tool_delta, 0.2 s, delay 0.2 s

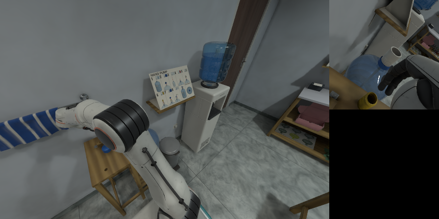R -341 584 476, 1 100 -1, 80 0 60, 48, tips 21 32 177, 34 101 178, 9 102 178, -14 57 94, -30 55 85. Base. Camera 698, 0 60 80, 100 0 0

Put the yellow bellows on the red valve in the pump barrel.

R500501503500500500501t500500500i500500500m500500500r500500501l500500500 B500500500
